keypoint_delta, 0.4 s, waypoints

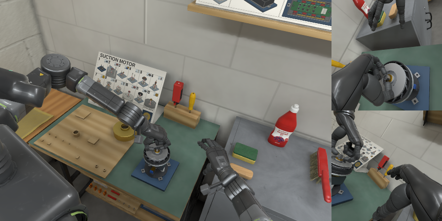R 196 716 578, -23 76 61, -15 -64 75, 96, tips 15 -12 123, 21 106 124, 4 106 125, -13 107 122, -28 104 102. L 12 737 623, -1 100 0, -97 -1 -23, 10, tips 17 -29 107, 18 -65 108, 6 -44 73, -10 -39 64, -21 -39 59. Base. Camera 868, 4 64 77, 100 -7 0

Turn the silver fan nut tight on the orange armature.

R500500500500500500500500500t500500500r500500500 L499500500516499484484499514t500500499i500500499m500500500r500499502l500500500 B500500500
